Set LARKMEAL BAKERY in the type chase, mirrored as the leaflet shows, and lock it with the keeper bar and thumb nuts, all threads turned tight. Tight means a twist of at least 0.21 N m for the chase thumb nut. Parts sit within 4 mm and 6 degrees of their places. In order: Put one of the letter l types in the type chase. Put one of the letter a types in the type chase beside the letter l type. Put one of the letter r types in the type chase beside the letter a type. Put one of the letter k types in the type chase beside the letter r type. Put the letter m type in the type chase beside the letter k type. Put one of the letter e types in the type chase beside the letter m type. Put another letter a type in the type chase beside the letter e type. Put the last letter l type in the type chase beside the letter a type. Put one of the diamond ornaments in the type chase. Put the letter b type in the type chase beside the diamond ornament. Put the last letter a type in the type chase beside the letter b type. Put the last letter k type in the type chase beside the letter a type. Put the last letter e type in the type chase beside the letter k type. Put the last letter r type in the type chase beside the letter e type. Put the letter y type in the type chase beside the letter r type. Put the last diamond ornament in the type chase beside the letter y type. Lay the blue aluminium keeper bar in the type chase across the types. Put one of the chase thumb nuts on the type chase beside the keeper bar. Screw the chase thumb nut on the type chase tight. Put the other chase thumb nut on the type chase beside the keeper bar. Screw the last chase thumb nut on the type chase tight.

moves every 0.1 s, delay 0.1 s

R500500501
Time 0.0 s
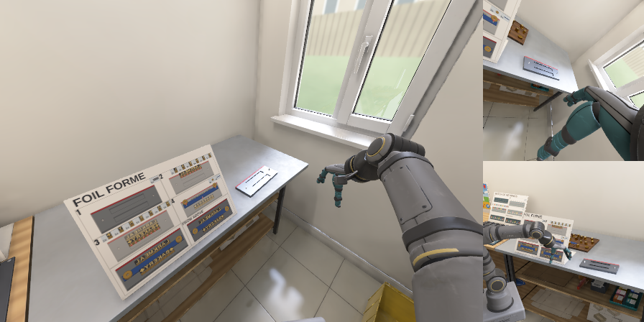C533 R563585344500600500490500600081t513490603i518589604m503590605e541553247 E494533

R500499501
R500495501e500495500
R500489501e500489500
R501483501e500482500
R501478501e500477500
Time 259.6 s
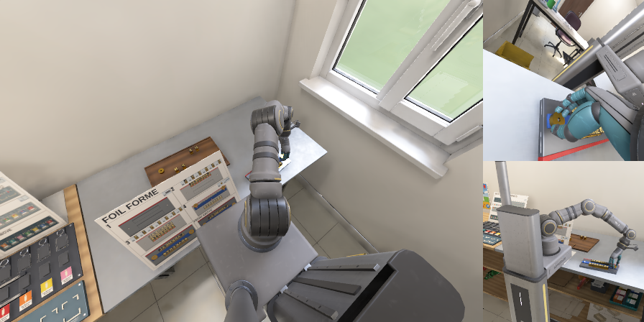C557 R552682376499600500505500400019t511523604i522553606m506556605e518592344 E466558

Rt500499500i500501500m500501500
R498499501501498499500t500499500i500501500m500501500
R498500500501487499500t500498500i500502500m500502500
R499500500501472499500t500498500i499502500m500502500e484487497
R499500500500453499500t500494500i499506500m500505500
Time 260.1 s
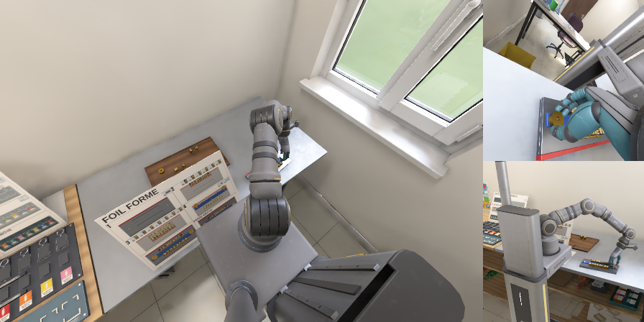C557 R552682376500600500512500401024t511521604i522556606m507558605e517591344 E466558

R499500501500441499500t501495500i499508499
R498499501500441499500i499507499m499503500
R498499501500449499500t501499500i499503499
R499499500500467499500t501500500i499500500
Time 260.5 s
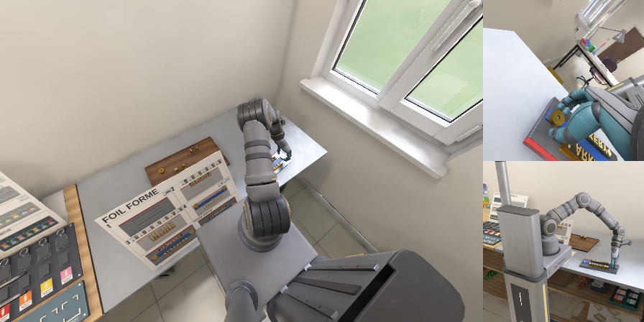C557 R551682376500600500567500426035t512516604i521564605m506563605e508583341 E466558

R500499500
Ri500499500
Ri500499500
hold
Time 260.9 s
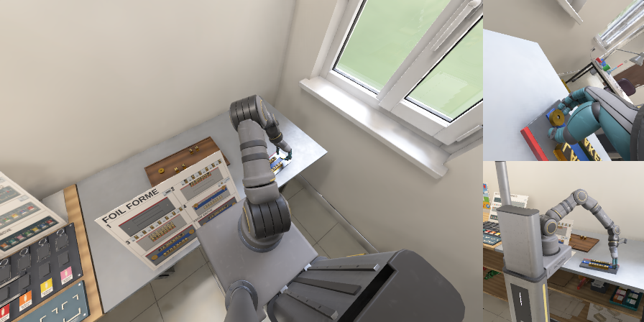C557 R551682376500600500581500442034t512516604i520563605m506563605e503579339 E466558

Rt500503500i500497500m500497500
R501499500500499500500t500505500i500495500m500495500
R502499500500498500500i500495500m500495500
Rt500504500i500495500m500495500
R501500500t500504500i500495500m500494500
R500500501500501500500t500504500i500497500m500499500
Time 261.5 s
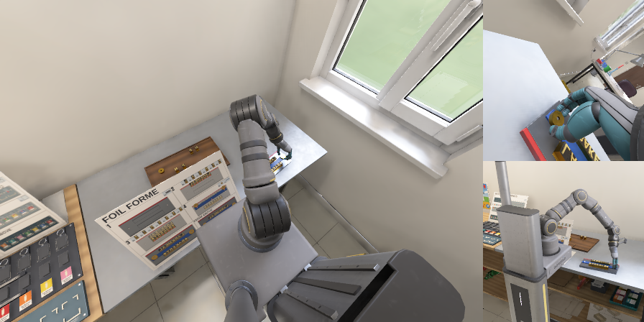C557 R552681376500600500582500443025t512521604i520558605m506558606e503579339 E466558

R500501501500502500500t501500500i500499500m500498499
R500501501500503500500t501507498i499496499m500495498
R500501500500504500500t502514496i499492498m499491497
R500500500500512500500t502520494i498489497m499489496
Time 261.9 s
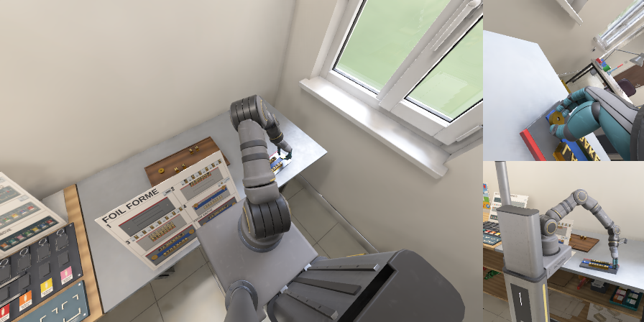C557 R552682376501600500581500441023t513522604i520557606m506557606e504580339 E466558

R500500500500521500500t501515495i499492497m499491496e512509506
R500500500500529500500t501513497i499493498m500492497
R500500500500530500500t502513496i499493498m500491497
R499500500500523500500t504516495i498492498m500489496
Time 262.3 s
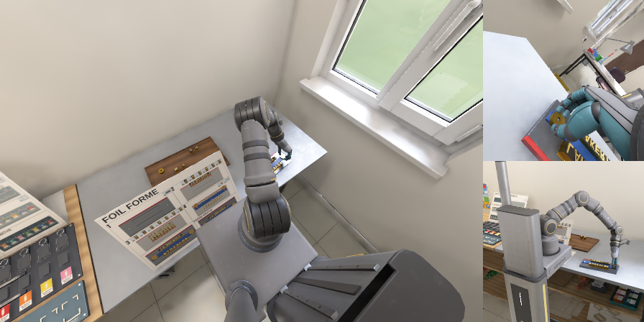C557 R552682376501600500568500427020t511524604i521555605m505557605e506582341 E466558

Rt505518495m499488496
Rt506519494i498492497
Rt507519494
Ri498491497m499487495
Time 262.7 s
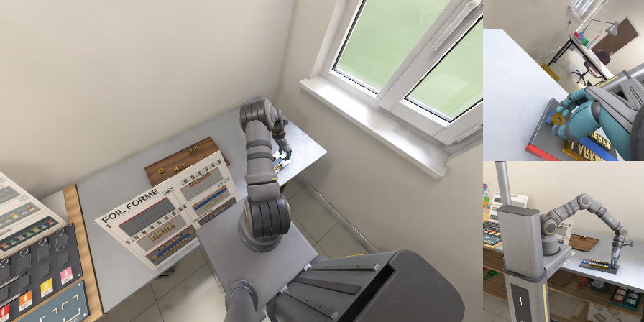C557 R552682376501600500552500415019t509524604i520554605m506557606e509585342 E466558

R498500500500501501500
R498500499500509501500
R497500499500518501500
R497500499500525501500
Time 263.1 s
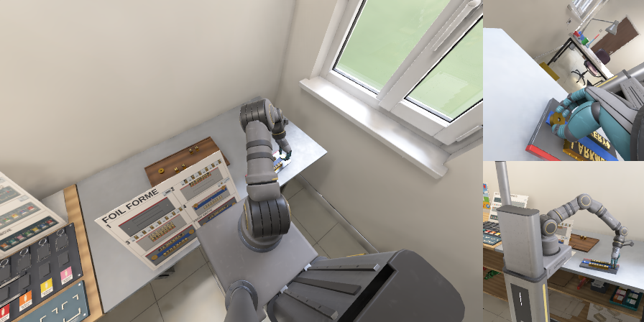C557 R552682376500600500551500414019t510524604i520554605m506557606e510585342 E466558

R497500500500526501500
R497500500500519500500t508519494
hold
hold
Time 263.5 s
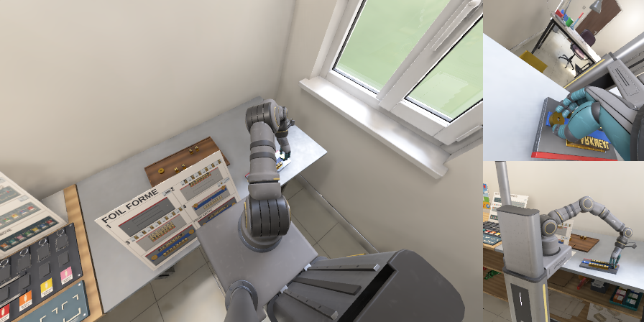C557 R552682376500600500525500403019t509524604i521555605m505556606e514589344 E466558

hold
R497500500500509501500
R497500500500516501500t510518494i497490497
R497501500500516501500
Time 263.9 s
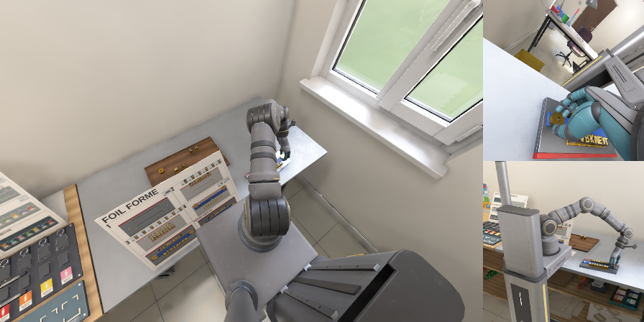C557 R552682376500600500522500402019t509524604i521555605m505556606e515589344 E466558

R496501500
R496501500500504500500
Rt511518494
Ri497488496m500491496
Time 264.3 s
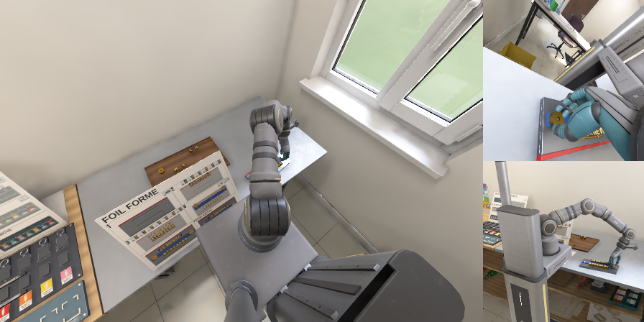C557 R551682376499600500508500400018t511524604i521556605m505554605e517591344 E466558

Rt506514496i498490498m500494498
Rt502505499i499497499m500498499
R500499501t499500500i500501500m500501500
Rt499499500i500501500m500501500
Rt500498500i500501500m500502500
Rt500497500i500502500m500502500
R500500500t501494500i500505500m500506500
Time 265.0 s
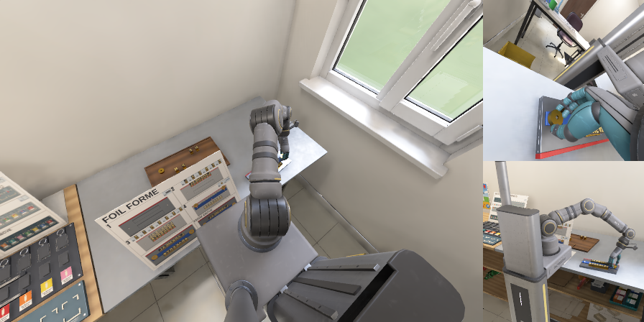C557 R551682376500600500507500400023t511522604i521559606m505556605e517591344 E466558

Rt501493500i499507499m500509500
Ri499504499m500507500
Ri499502500
Rt500498500
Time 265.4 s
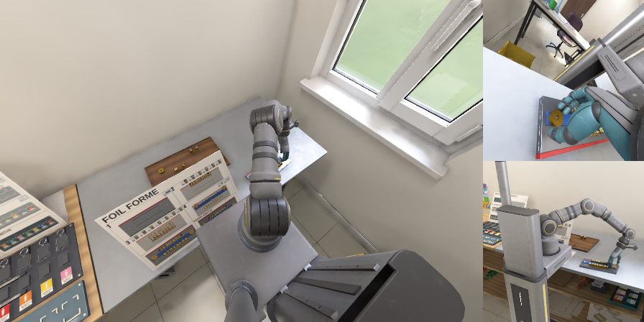C557 R551682376500600500507500400036t512516604i520564605m505564605e517591344 E466558

hold
R500497500
R500489500
R497478501500498500500
R482464507500488500500
R465455514500476500500
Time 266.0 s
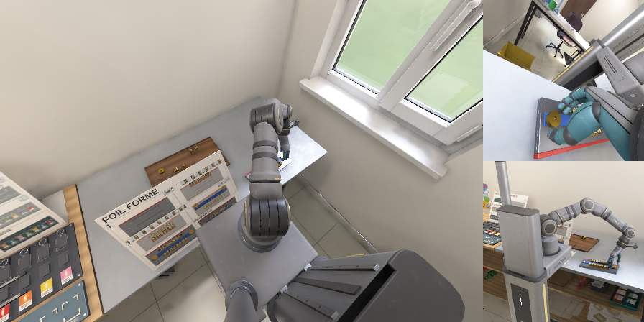C557 R551679376500600500508500400037t512515604i520565606m505564605e517589344 E466558

R446451520500464500500
R436454522499457500500
R430457523499453500500e460471477
R428460523499451500500e464475476
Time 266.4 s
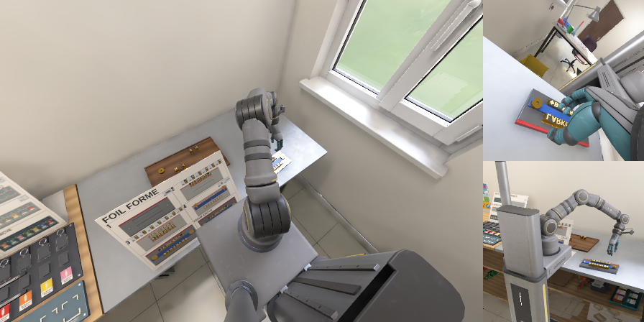C557 R537663381499600501541501409037t512515604i520565606m505564605e505578338 E466558

R426463521500450500500e467477474
R424465518500449500500e469480473
R422469514500448500500
R421473511500448500500
